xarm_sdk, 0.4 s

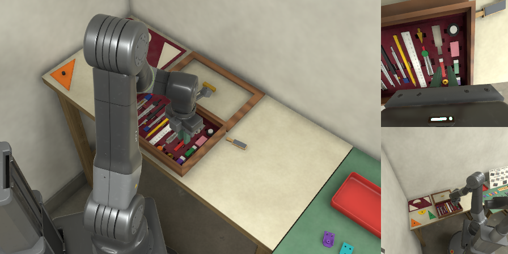R 297 262 49, 0 0 -100, 52 -85 0, 14. Base. Camera 109 -518 1148, 16 59 -79, 97 -25 0
arm.set_servo_cartesian([296.5, 262.3, 49.5, 179.9, 0.1, 31.5])
arm.set_gripper_position(106)
base.move(0.0, 0.0, 0.0)

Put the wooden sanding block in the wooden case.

arm.set_servo_cartesian([353.5, 251.4, 81.5, 179.9, 0.2, 5.0])
arm.set_gripper_position(230)
base.move(-0.2, 0.1, 0.0)
